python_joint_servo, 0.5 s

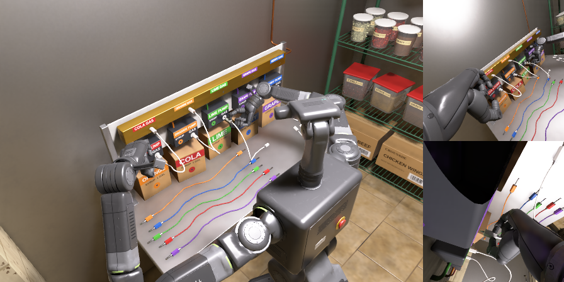R joints 88 53 -86 75 131 -66 119, 576 -202 212, 26 96 -6, -8 -4 -100, 3, tips 17 33 107, 18 58 108, 6 45 63, -10 43 56, -22 42 51. L joints 114 87 -62 110 124 -74 8, 340 309 458, 21 -43 -88, -78 47 -41, 18, tips 17 -24 106, 17 -70 108, 6 -44 74, -10 -40 66, -22 -40 59. Torso joints 310. Base. Camera -322 581 1103, 61 -46 -64, -64 -77 -6
right.servo_j([1.533, 0.930, -1.492, 1.307, 2.293, -1.146, 2.078])
right.gripper.move(0.003)
right.move_thumb(0.017, 0.033, 0.107)
right.move_index(0.018, 0.058, 0.108)
right.move_middle(0.006, 0.045, 0.063)
right.move_ring(-0.010, 0.043, 0.056)
right.move_little(-0.022, 0.042, 0.051)
left.servo_j([1.990, 1.522, -1.076, 1.923, 2.163, -1.288, 0.134])
left.gripper.move(0.018)
left.move_thumb(0.017, -0.024, 0.106)
left.move_index(0.017, -0.070, 0.108)
left.move_middle(0.006, -0.044, 0.074)
left.move_ring(-0.010, -0.040, 0.066)
left.move_little(-0.022, -0.040, 0.059)
torso.move(0.310)
base.move(0.000, 0.000, 0.000)

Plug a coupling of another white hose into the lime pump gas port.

right.servo_j([1.531, 0.899, -1.486, 1.251, 2.294, -1.164, 2.061])
right.gripper.move(0.000)
right.move_thumb(0.018, 0.038, 0.103)
right.move_index(0.019, 0.050, 0.105)
left.move_thumb(0.016, -0.024, 0.106)
